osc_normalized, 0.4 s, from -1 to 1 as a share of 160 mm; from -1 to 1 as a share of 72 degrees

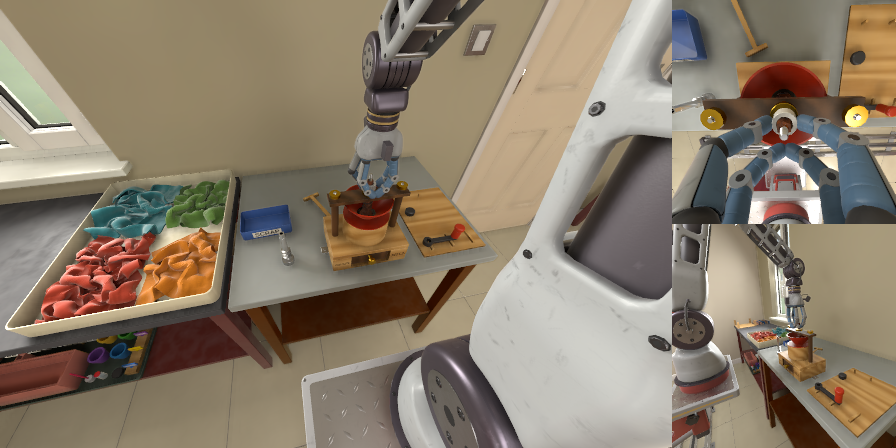R 711 -1 242, 0 0 -100, 0 -100 0, 23, tips 18 -18 146, 18 21 146, -18 7 146, -18 -4 146. Camera 304 174 583, 67 -14 -73, -21 -98 0

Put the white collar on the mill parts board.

[0.002, 0.000, 0.261, 0.000, 0.000, 0.000, 0.88, 0.000, 0.000, 0.000, 0.000, 0.000, 0.000, 0.000, 0.000, 0.000, 0.000, 0.000, 0.000]
